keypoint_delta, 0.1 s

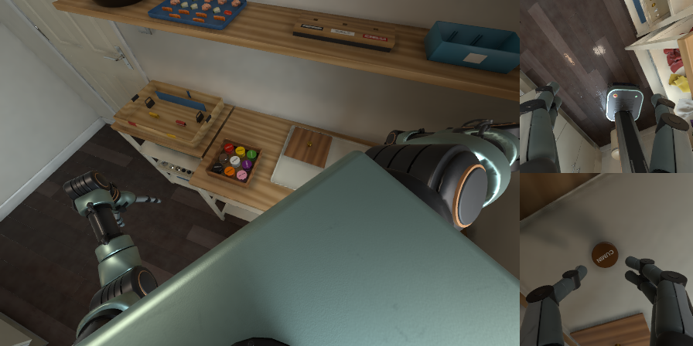R 532 752 422, -1 100 0, -68 -1 -74, 54, tips 0 -37 146, 12 35 146, -12 35 147. L -479 677 197, 0 100 0, 82 0 58, 126, tips 0 75 145, 12 -74 147, -12 -74 147. Base. Camera 1684, 0 88 48, 100 0 0

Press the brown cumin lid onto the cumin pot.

R505517496498499498505499503t500500500i500500500m500500500 L500500500500500500500500500 B500500500
